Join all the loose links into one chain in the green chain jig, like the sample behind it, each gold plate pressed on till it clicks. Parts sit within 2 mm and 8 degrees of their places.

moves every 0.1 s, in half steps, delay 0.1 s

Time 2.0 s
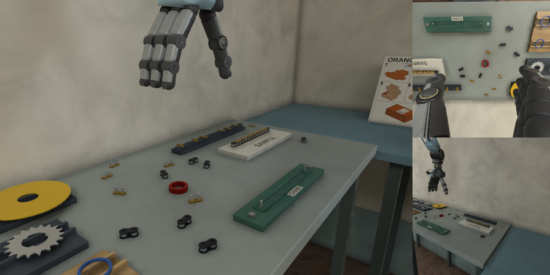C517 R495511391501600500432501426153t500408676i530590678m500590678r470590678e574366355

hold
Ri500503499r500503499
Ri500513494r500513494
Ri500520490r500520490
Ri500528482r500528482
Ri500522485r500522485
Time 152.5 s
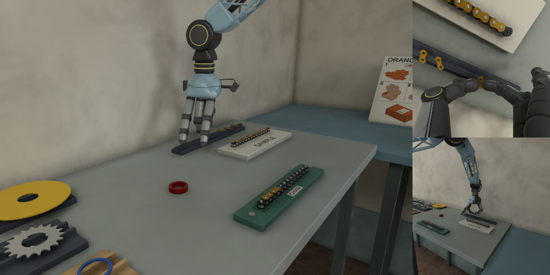C517 R500560464500600501465501406006t500484658i530607670m500512660r470607670e584423424

R552490400498570501500i500493504r500494503
R559498392497576500500
R560498388499578498500e489418439
R559498386499580498500i500498501r500498501
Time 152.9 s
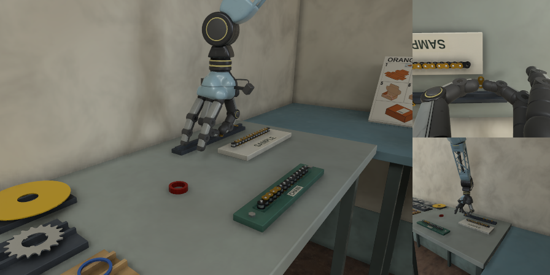C517 R512559443499600501423500437006t500484658i530601673m500512660r470601673e584404412

R562500387497582500500
R559500386497580500500
R559500386497580500500
R559500386497580500500
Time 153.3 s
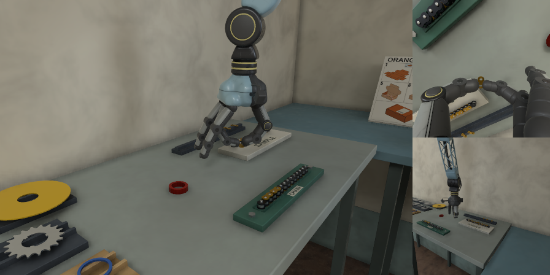C517 R525559419499600501401499490006t500484658i530600674m500512660r470601673e577389396

R560500388496580498500
R558500395497576497500
R552500403499568498500
R543502417499558498500
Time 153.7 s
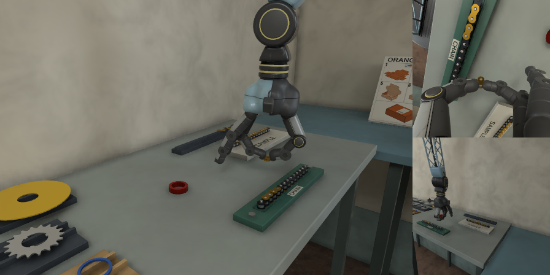C517 R537559398499600501410499543006t500484658i530600674m500512660r470600673e569380379

R536506434499546498500
R524512460499530498500
R510518481
R502518496
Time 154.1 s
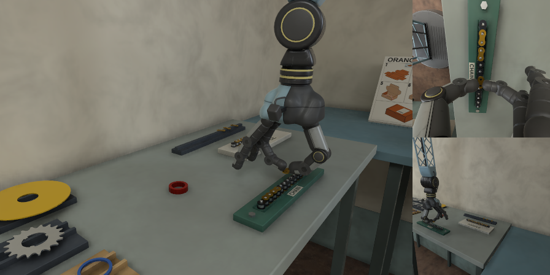C517 R542561388500600501423500563006t500484658i530600674m500512660r470600673e564379373

hold
hold
R500498500500500500500
R500500500
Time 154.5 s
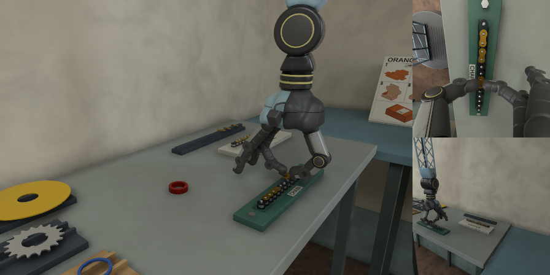C517 R542562388500600500422500563006t500484658i530600674m500512660r470600673e563380374

R495502494498502501500
R490504485
R483506480498502501500
R482506478
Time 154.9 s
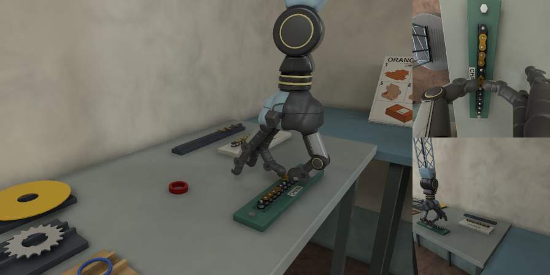C517 R540563386499600500423500564006t500484658i530600674m500512660r470600673e561381374

R486506483500502500500
R494506492
R499506498
R501506502498500501500
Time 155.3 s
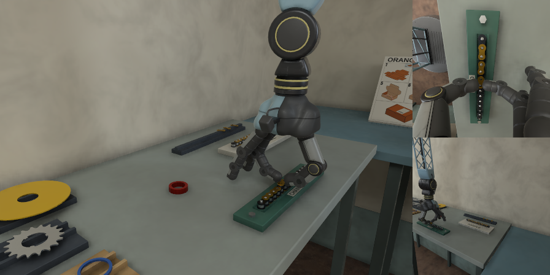C517 R538565383500600500424500565006t500484658i530600674m500512660r470600673e558382372

R501506502
R500506500
hold
hold
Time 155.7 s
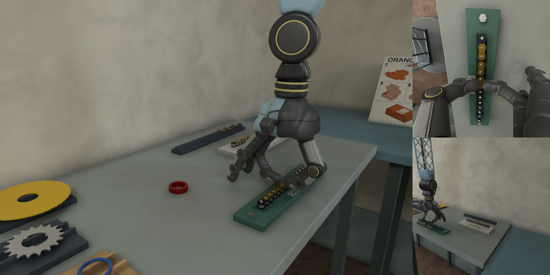C517 R539565383499600499424500565006t500484658i530600674m500512660r470600673e559383374

Rm500495498
Rt500501499m500498499
R500500500t500499500m500500501
Rm500501500
Rt500499500
Rt500497500i500507496m500504500r500507496
R500498500t500494500i500515491m500507500r500515491
Rt500495500i500516490r500516490
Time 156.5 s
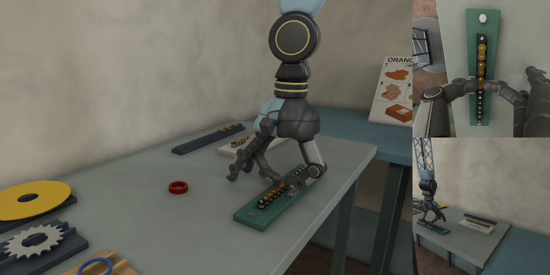C517 R538565383499600499424500565012t500481658i530606670m500516660r470606670e559383374

R500494500t500497500i500516489r500515490
R501480502i500511491r500511492
R500464510500504500500r500507494
R496466545500516500500i500504496r500504497
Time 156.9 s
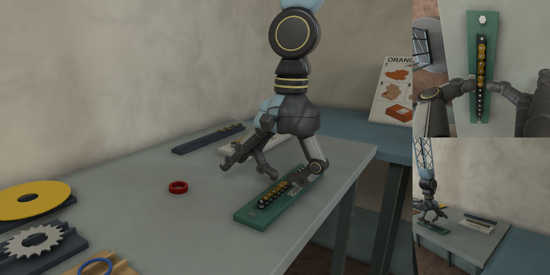C517 R538562384499600499424500565019t500478657i530622659m500520660r470622660e562380372

R491482583500528500500t500503500m500498500
R488496614500538500500t500502500i500501499m500498499
R489498625500542500500t500503499i500495504m500495498r500497502
R489498628500542500500t500499500i500501500m500499500r500501499
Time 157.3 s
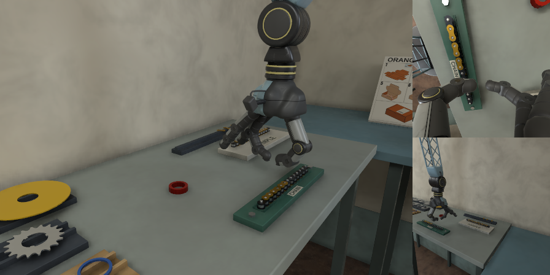C517 R536559405499600499442500582015t500480657i530623658m500518659r470623658e569382381

R489500628500542500500t500501499i500499501m500498499r500499500
R488502627502544499500t500500501i500503498m500501501r500503498
R488500627502544499500t500501500i500501500m500499500r500501499
R485500626503542500500t500502500i500495504m500496499r500496504e500538544
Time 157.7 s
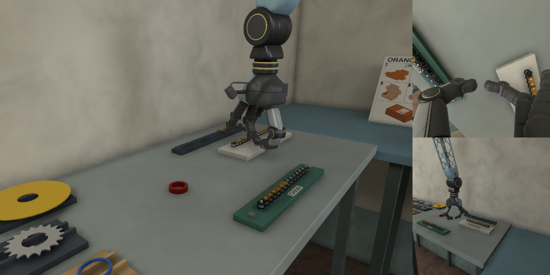C517 R533559431500600499470501596014t500480658i530625657m500517659r470625657e569388390

R486500628503542500500t500501500i500500499m500500501r500499500e500540544
R488500627501542502500i500502498r500504496e493544542
R487500625501542502500r500505496e488548539
R488500627503544500500i500503497r500503497e486552540
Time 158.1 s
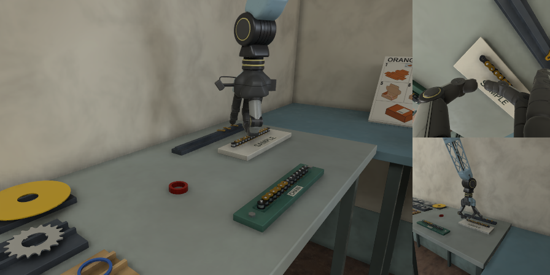C517 R530559457499600499501501600012t500481658i530621661m500516660r470621660e568398399

R488500627502544499500i500505496m500501500r500504496e485558541
R488498627502542499500r500502498e482562541
R488500624503542500500i500503497e480568542
R487500617501540502500i500504496
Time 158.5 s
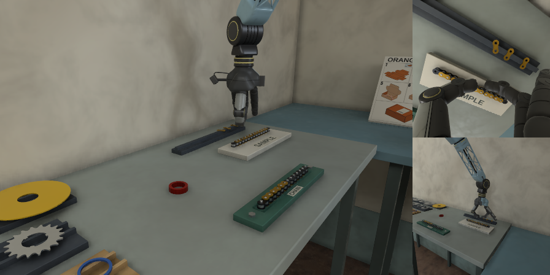C517 R528559483500600499532501595013t500481658i530622659m500517660r470625657e565411408

R490500604501534502500
R490502586503528500500
R494502565503522500500
R495510538503514500500
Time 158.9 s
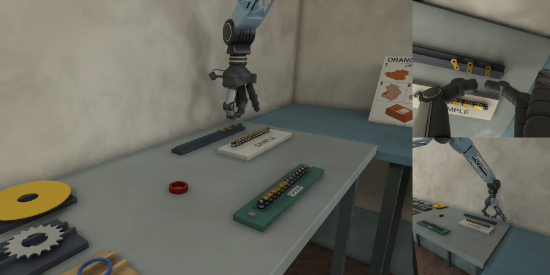C517 R525559502500600499551501586013t500481658i530621660m500517660r470625657e563424415

R500516518
hold
hold
R500500500
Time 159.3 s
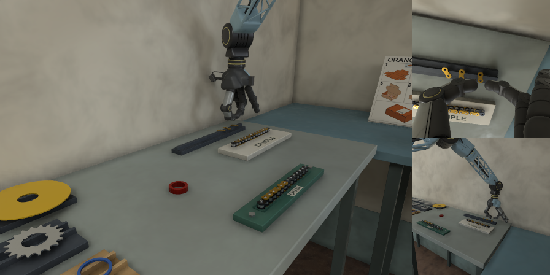C517 R525561504500600500554500584013t500481658i530621660m500517660r470625657e562427416

R500500500
R500502500
R500512500500494500500
R500524500500488500500
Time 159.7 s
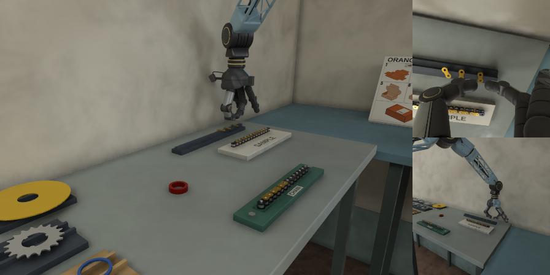C517 R525562504500600500552500585013t500481658i530621660m500517660r470625657e562427417

R500530500500490500500
R500524500t500502500i500504497m500498500
R500514500t500505500m500495500
R500506500m500495500
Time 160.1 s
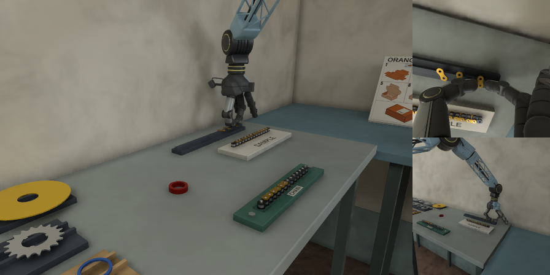C517 R525567504500600500548500588010t500482658i530623658m500515660r470625657e562430418

Rt500504500m500495500
R499502498t500499500m500499500
Rt500500499i500498501m500497498r500498502
Rt500501498i500493506m500495497r500493506
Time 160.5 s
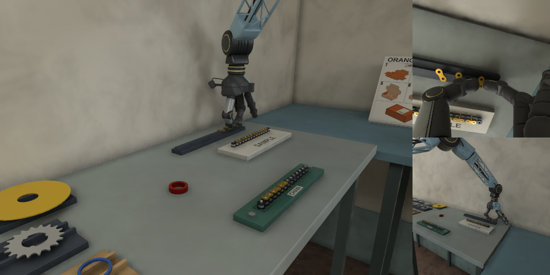C517 R525567505500600500548500588006t500484658i530624658m500513660r470624657e562430418

Ri500493506
Rt500503499i500492506r500492506
R500498500i500492506r500492506
R500482500i500492506r500492506
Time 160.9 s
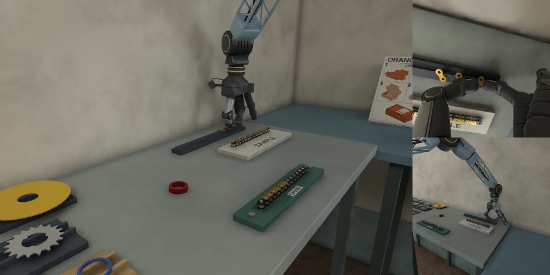C517 R525567504500600500548500588006t500484657i530615665m500513660r470615664e562430418

R501464494500498500500i500492505r500492505
R505450475500490500500i500492505r500492505
R511450447500480500500i500493504r500493504
R515466415500470500500i500493504r500493504
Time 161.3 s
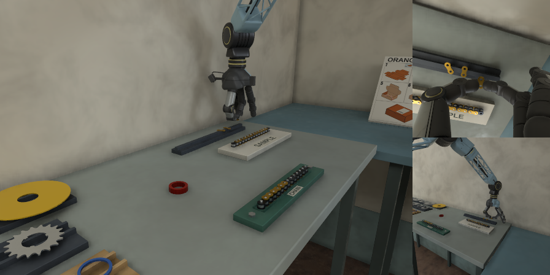C517 R526559499500600500542500591006t500484658i530606671m500513660r470606670e564421414

R519486388499460498500
R523498377499456498500
R523500374499456498500
R525500376499456498500
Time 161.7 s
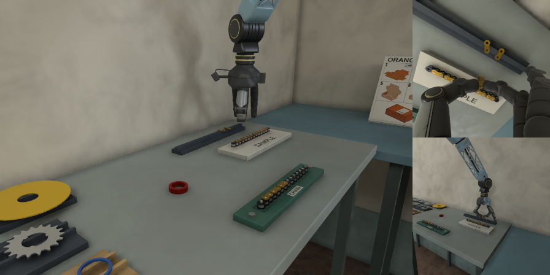C517 R531557475500600501514499599006t500484658i530601673m500513660r470601673e568404405

R523500374497454500500
R523500377497456500500
R523500377499456498500
R523500377499456498500
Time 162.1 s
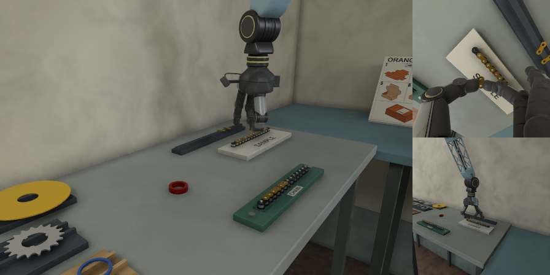C517 R536557450500600501481499598006t500484658i530601674m500513660r470601673e572392396

R522500376497456500500
R526498377497456500500
R525500376499456498500
R522500376499456498500
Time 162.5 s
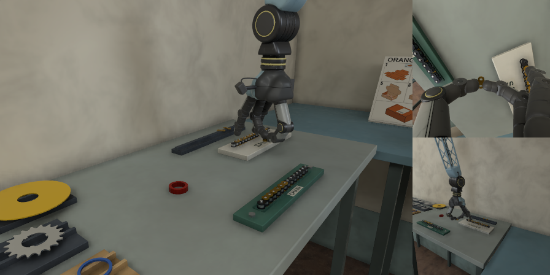C517 R541557424500600501451499587006t500484658i530601674m500513660r470601673e574383387

R522500378499456498500
R522500388497460500500
R519502401497464500500
R514512426499474498500
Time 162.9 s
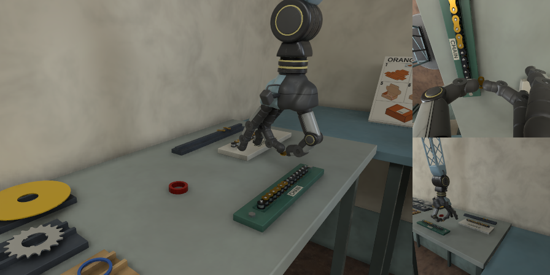C517 R546557401500600500428499569006t500484658i530601674m500513660r470601673e573378378

R509522451499484498500
R504526476500492500500
R502524493
R502514499
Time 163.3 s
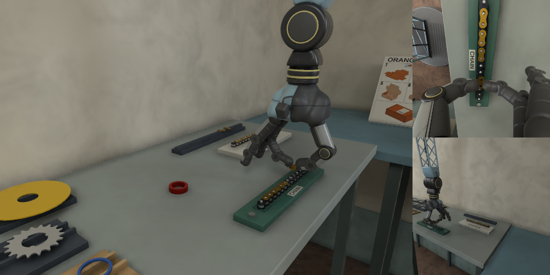C517 R547562394500600501422499563006t500484658i530601674m500513660r470601673e567380378

hold
hold
hold
R492502494497500500500
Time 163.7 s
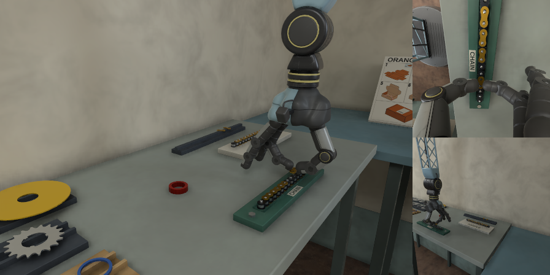C517 R547563394500600501423500563006t500484658i530601674m500513660r470601673e567381378

R486504483496502501500
R482506478497502503500
R485506479
R489506486498500501500
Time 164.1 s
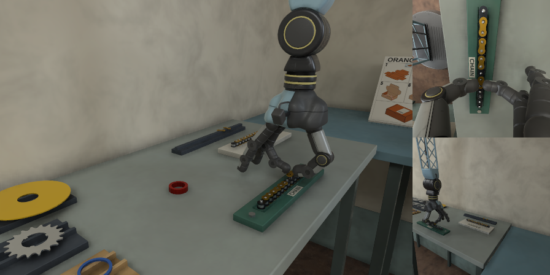C517 R544564390499600499423500564006t500484658i530601674m500513660r470601673e566382378

R495506494498500501500
R500506500
R501506502
R500506500t500503498i500499500m500496499r500499501
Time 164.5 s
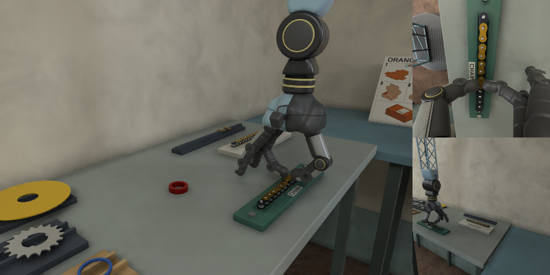C517 R544565390498600498423500564006t500484658i530601674m500513660r470601673e565383379

R500506500
hold
hold
R500500500t500502499m500497499
Rt500501500m500499500
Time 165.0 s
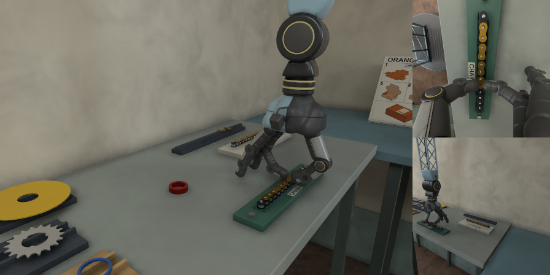C517 R543566390498600498423500564006t500484657i530600674m500513660r470600674e564383379

Rt500499500m500501500
hold
Rt500498500m500502500
R500498500t500496500i500509495m500504500r500509494
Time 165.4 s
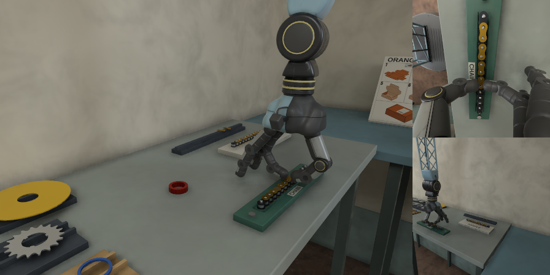C517 R543566390498600498423500564008t500483658i530600674m500514660r470600674e564383379

Rt500494500i500517490m500506500r500515490
R500494500i500519488r500519487
R500478503t500497500i500515489r500514490
R497460513500504500500i500509492r500510492
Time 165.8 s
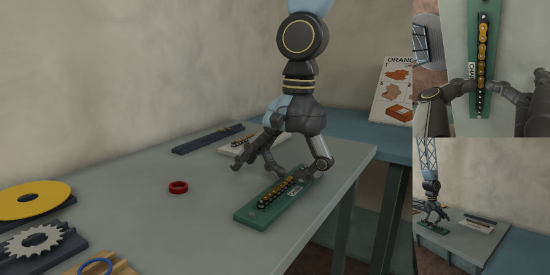C517 R543564390498600498423500564018t500478657i530618662m500519660r470618662e566382379

R487466550500516500500i500506495m500501500r500506495
R473484593500530500500t500503501i500504497m500498500r500504496e530508533
R463498621499538498500t500503500i500501499m500497499r500501499e518526550
R462500630500540500500t500504499i500493506m500495498r500494505
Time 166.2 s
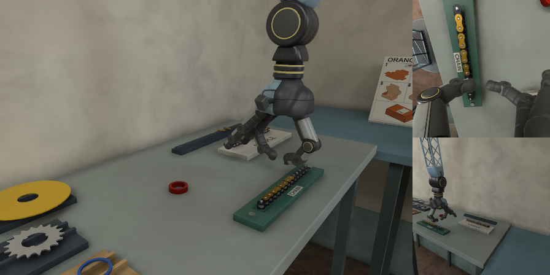C517 R538559406499600498436500577016t500479658i530624657m500518660r470624657e572382383

R461500628502540499500t500499500i500501500m500499500r500501499
R459500630502540499500t500501499i500501500m500498499r500500501
R459500630502540499500t500500501i500504497m500501501r500504497
R462500630503542500500
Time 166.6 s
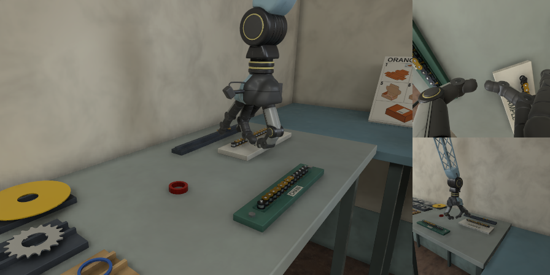C517 R530559432499600498461501592013t500480657i530624658m500516659r470624658e570390392

R462500630503542500500i500501499
R459500630503540500500
R460500631503540500500
R461500628503540500500i500502498
